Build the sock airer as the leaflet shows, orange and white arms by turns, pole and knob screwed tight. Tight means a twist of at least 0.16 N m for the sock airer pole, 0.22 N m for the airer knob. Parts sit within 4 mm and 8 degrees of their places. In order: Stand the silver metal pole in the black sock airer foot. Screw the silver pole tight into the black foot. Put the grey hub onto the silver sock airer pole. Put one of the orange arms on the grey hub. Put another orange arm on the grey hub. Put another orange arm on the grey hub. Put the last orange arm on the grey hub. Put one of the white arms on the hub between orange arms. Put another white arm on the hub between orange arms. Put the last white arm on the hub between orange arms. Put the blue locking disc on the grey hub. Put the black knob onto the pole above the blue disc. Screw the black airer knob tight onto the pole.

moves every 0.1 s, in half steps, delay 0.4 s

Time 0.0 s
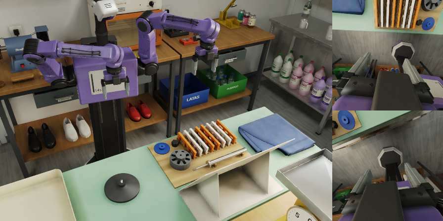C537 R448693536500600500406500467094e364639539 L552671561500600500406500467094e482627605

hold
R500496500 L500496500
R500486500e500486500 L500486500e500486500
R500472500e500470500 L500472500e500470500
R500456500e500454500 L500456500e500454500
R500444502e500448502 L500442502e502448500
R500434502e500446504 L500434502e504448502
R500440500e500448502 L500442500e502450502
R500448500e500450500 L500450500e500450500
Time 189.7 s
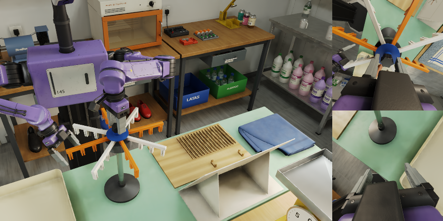C537 R412721462553583483468501405094e310635461 L463667446500600500575500433046e504639515

L500498500500366500500e486456517
L500498500500366498500
L500500500500364498500
L500500498500364498500e478456516
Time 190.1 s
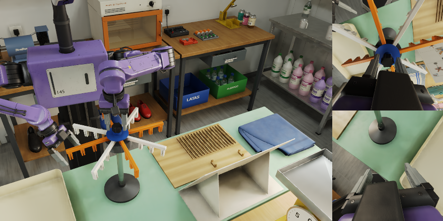C537 R412721462553583483468501405094e310635461 L463667447500600501599500511046e502631518

L500498498500364500500
L500498498500364500500
L500498500500364500500e470460515
L500500500500364498500
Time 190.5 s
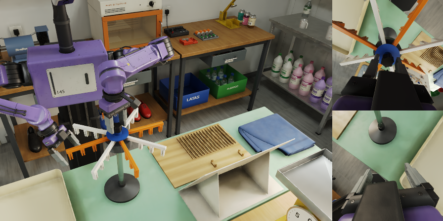C537 R412721462553583483468501405094e310635461 L463667446500600501567499574046e499623521

L500500500500366498500
L500500500500366498500e460460514
L500498500500364500500
L500498500500364500500
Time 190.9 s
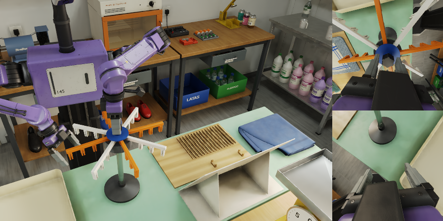C537 R412721462553583483468501405094e310635460 L463667446500600501478499598046e494615523

L502498500500364500500e453466511
L502500500500364500500
L502500500500364500500
L502500500500364498500e445474508
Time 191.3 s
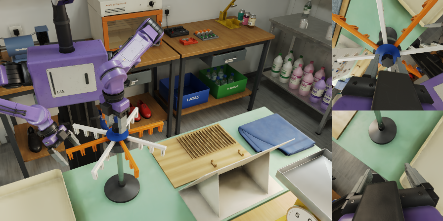C537 R412721462553583483468501405094e310635460 L463667446500600501419500559046e488608526

L502498502500366498500
L500500502500366498500
L500500502500364500500
L500500500500364500500
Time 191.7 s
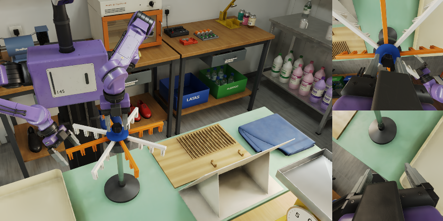C537 R412721462553583483468501405094e310635460 L463667446500600500402500478046e478602528

L500498502500372500500e446492500
L500498500500412500500
L500500500500456500460
L502500500500488500460
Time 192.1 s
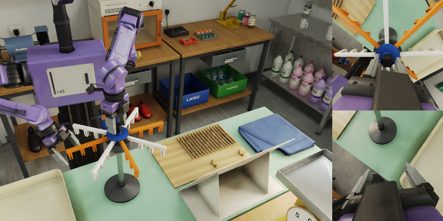C537 R412721462553583483468501405094e310635460 L463667446500600500460500408046e468598529

L502500500500498500468
hold
L500500500500508500500
L500502500500548500500
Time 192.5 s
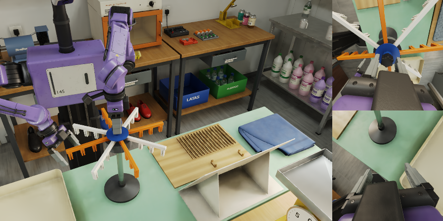C537 R412721462553583483468501405094e310635460 L463666446500600500519500402032e460597529

L500502498500592500500
L502502498500626500500
L502502498500636500500e564514499
L500502498500636500500
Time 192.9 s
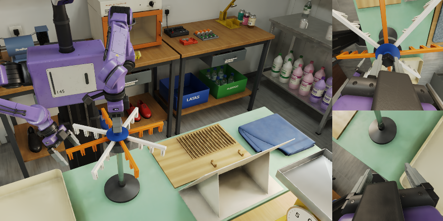C537 R412721462553583483468501405094e310635461 L463666446500600500520500402031e460597529

L500502498500636502500
L500502498500636502500
L500502498500636502500e563530493
L500502498500636502500
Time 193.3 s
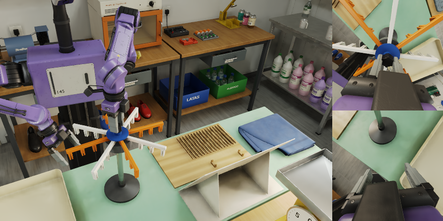C537 R412721462553583483468501405094e310635460 L463667446500600500456500410031e468598529

L500502498500636502500
L500502500500636502500e552536488
L498502500502636500500
L498502500502636500500e548542485
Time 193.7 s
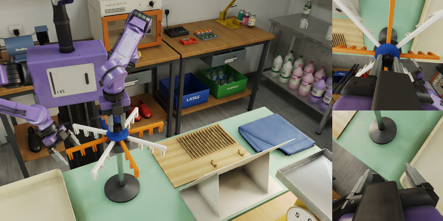C537 R412721462553583483468501405094e310635461 L463667446500600500404500473031e478602528

L500502500502636502500
L500502500502636502500
L500502500502636502500e536546484
L500502500502636500500
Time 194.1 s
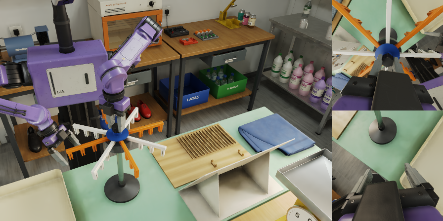C537 R412720462553583483468501405094e310635461 L463667446500600500410500544031e488608526

L500502500502636500500
L500502500502636500500e526546483
L500502500502636500500
L500502500502636500500
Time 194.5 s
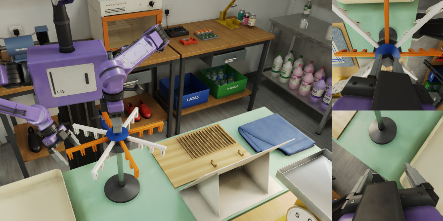C537 R412721462553583483468501405094e310635461 L463667446500600500473500596031e495616524

L500502500502636500500e516546484
L502502500502636500500
L502502500502638500500
L502502500502638500500e510550481
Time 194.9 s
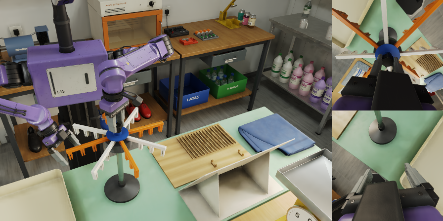C537 R412720462553583483468501405094e310635461 L463667446500600500562500579031e500624521

L502502500500636500500
L502502500500636500500
L502502500500632500500e502544482
L500502500500610500500
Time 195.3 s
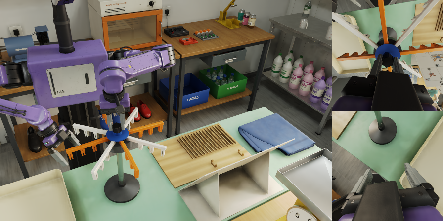C537 R412721462553583483468501405094e310635461 L463667447500600500599500517031e503632518

L500502498500584500500
L500502500500564500500
L502502500500558500500
L502502500500556500500e499524492
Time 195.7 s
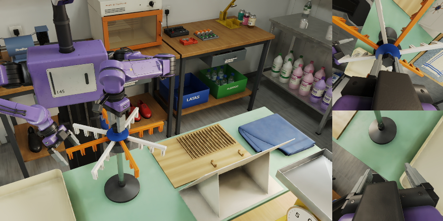C537 R412721462553583483468501405094e310635461 L463667447500600500572500430031e504640515

L502502498502554500500
L502502500502538500500
L502502500500520500500
hold
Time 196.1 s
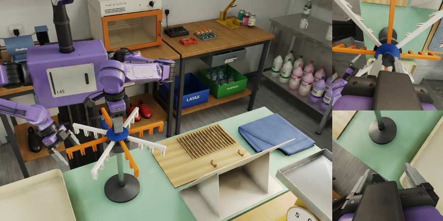C537 R412721462553583483468501405094e310635461 L463667447500600500533499406031e504644513

hold
hold
L500502500500508500500
L500502500500514500500
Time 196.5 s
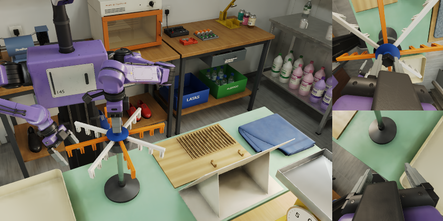C537 R412721462553583483468501405094e310635461 L463667446500600500510500400031e503647512

L500502500500518500500
L502502498500518500500
L502502498500514500500
hold
L502502500500506500500
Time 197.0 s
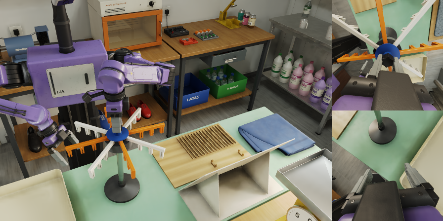C537 R412721462553583483468501405094e310635461 L463667446500600500506500400031e503647512

hold
hold
R491500491 L500502500500504500529
R480500482 L502494500
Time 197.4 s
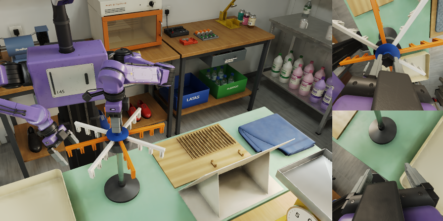C537 R412721462553583483468501405094e310635461 L463667446500600500499500400031e503648511

R471500475 L511460507
R468498476 L524422519
R468500478 L553404544
R474498481 L579414565
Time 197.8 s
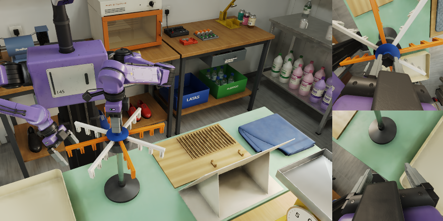C537 R412721462553583483468501405094e310635461 L463667446500600500498500400043e503648511

R478500483 L592442575
R484500484 L589466570
R483500486 L572486556
R484500484 L556492542
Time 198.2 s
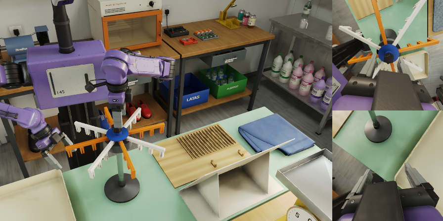C537 R406721457553583483468501405094e303635464 L467657449500600500497500400060e504640515

R481500486 L539496530
R483500488 L530498523
R487500491 L516500516
R489500493 L509502507
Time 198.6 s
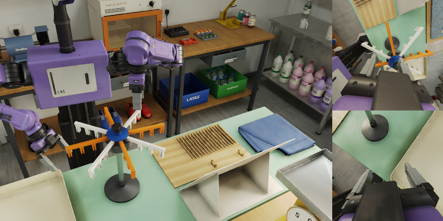C537 R403720455553583483468500405094e299635467 L483649461500600499497499400060e513634529

R491500493
R491500493e489508505
hold
hold
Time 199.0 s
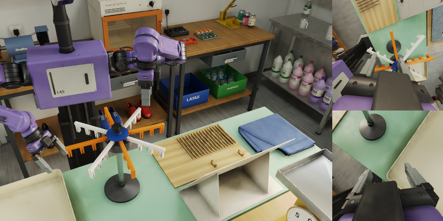C537 R400720452553583483468501405094e296636469 L489648466500600499497499400060e516634534

hold
hold
hold
hold
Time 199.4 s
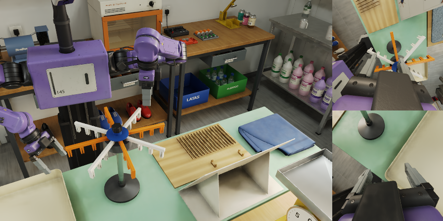C537 R398721451553583483468501405094e295637470 L489648466500600500497500400060e516634534

hold
hold
hold
hold
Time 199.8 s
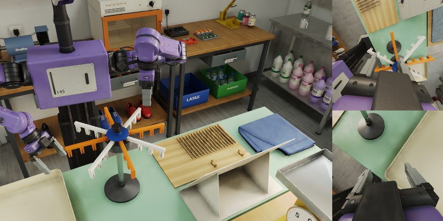C537 R398721451553583483468501405094e295637470 L489648466500600500497500400060e516634534

hold
hold
hold
hold
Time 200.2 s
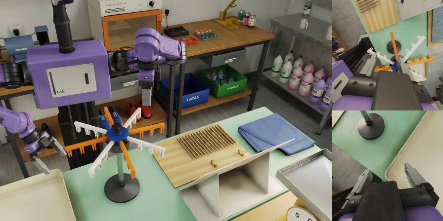C537 R398721451553583483468501405094e295637470 L489648466500600500497500400060e516634534

hold
hold
